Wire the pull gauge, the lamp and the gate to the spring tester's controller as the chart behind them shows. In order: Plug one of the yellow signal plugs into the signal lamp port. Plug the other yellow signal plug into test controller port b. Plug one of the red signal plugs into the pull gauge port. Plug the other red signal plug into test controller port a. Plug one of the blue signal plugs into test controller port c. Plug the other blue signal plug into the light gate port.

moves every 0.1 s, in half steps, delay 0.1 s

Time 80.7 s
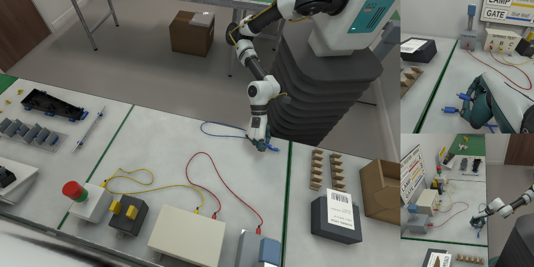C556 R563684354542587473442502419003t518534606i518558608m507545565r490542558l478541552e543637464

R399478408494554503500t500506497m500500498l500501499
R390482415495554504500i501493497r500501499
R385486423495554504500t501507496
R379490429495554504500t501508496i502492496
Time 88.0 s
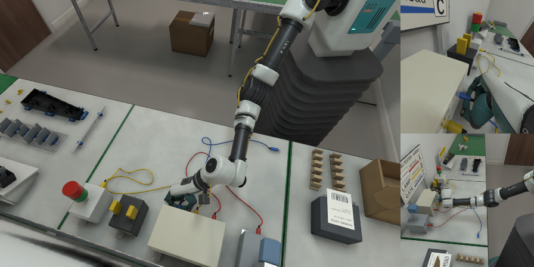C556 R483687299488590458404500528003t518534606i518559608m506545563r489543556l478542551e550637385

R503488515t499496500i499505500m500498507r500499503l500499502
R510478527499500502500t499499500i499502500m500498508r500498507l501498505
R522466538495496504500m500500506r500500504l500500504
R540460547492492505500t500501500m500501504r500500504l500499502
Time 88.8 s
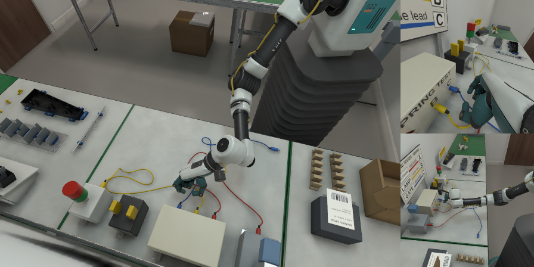C556 R496679311490587452401496514010t517529607i517565608m506543574r490541564l478540558e542645414

R635494570503440502500r500499501
R638498569506438501500
R635498570507440500500r500499501
R634498572508438498500
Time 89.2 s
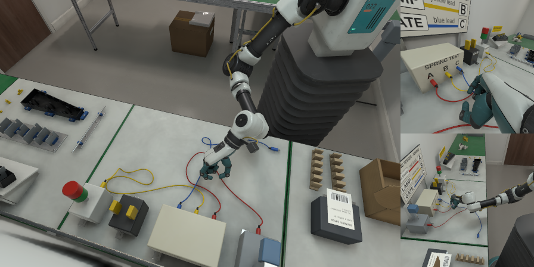C556 R518678323504588452402494481010t517529607i517565608m506543574r490541566l479540559e540645431

R632498575510438499500
R629498580510434499500
R626504586512432500500
R618510591511430502500
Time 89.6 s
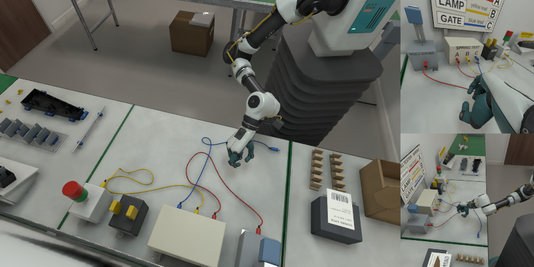C556 R545678340523590464420497440010t517529607i517565608m506543574r490540566l479540559e542642454

R608520589511430504500
R596526585510432506500
R577530566509440508500
R559530546507450509500
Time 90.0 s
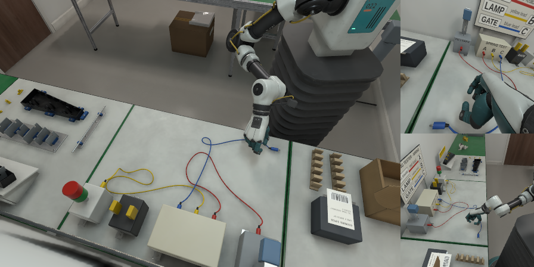C556 R565681357531593483452499412010t517529607i517565608m506543574r490540566l479540559e549639468

R540528523505464508500
R527524509502476504500
R515516502
R507506500502496501500
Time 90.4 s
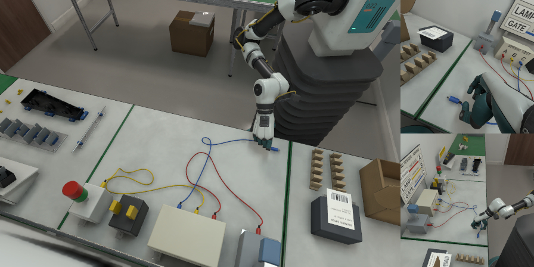C556 R571686362530595491471500404010t517529607i517565608m506543574r490540566l479540559e554641469

hold
hold
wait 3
R503500495
hold
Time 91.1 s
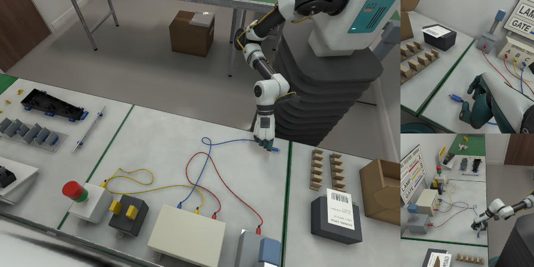C556 R572687362530595492473501404010t517529607i517565608m506543574r490540566l479540559e555641469

R503500495
hold
hold
hold
R514510496496500491500
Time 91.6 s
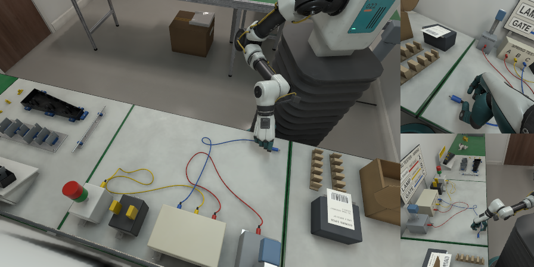C556 R572687362530595492473501404010t517529607i517565608m506543574r490540566l479540559e556642469

R525522494493500480500
R526534492491498476500
R520534493493498480500
R511530497495500488500
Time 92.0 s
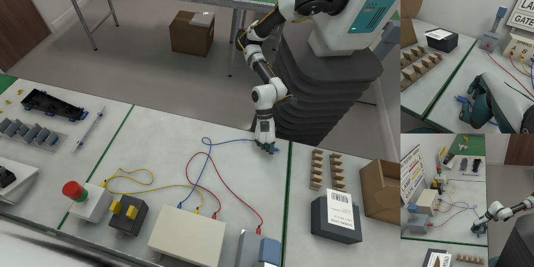C556 R576692361540591489474500403010t517529607i517565608m506543574r490540566l479540559e556642469

R505524499
R503516499
R501510498
R502504497
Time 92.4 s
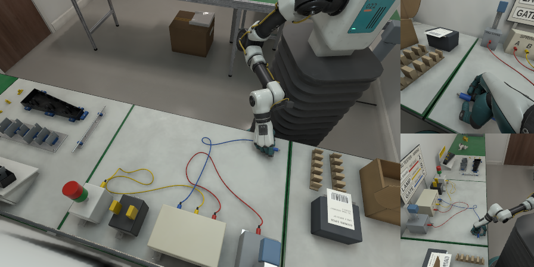C556 R577696361544589488473500404010t517529607i517565608m506543574r490540566l479540559e558642470

hold
hold
hold
Rt500505500i501495500
hold
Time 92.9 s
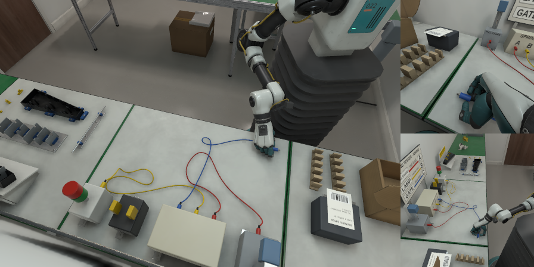C556 R577697360544589488473500404009t518530607i518564608m506543574r490540566l479540559e558643469

Ri501495500
Ri500495500
Ri500495500
Rt500499499i500499499r500500499
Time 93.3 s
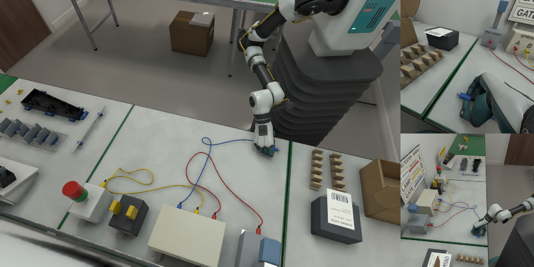C556 R577697360544589487473499404003t518533607i518559608m506543574r490540566l479540559e558643469

Rt500502497i501497497m500500498r500500497l500500498
Rt500505497i501495497m500500497
Rt500502499i500498499m500500497r500500497l501500497
R503498499t500502500i500497500m500500497r500500497
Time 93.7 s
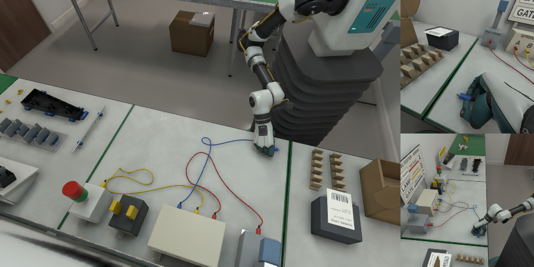C556 R577697360544589488473500404002t518534605i518558607m506544571r490540563l479540557e558643469

Rm500500497l501500498
Rm500500497r500500497l500500498
Ri501497498m500500497l500500498
R501498498
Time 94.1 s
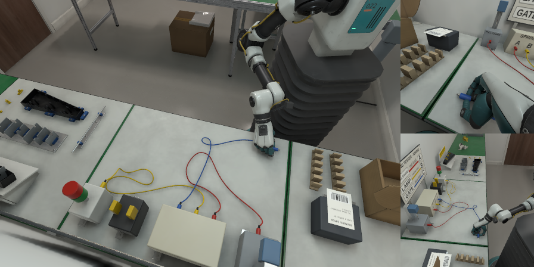C556 R577697360544589487473499404002t518534606i518558608m506544568r490540560l479540555e558643469

R491486499500502500500m500501498r500501498l500501498
R479472497501506498500
R466460491502512497500
R458456485504520498500
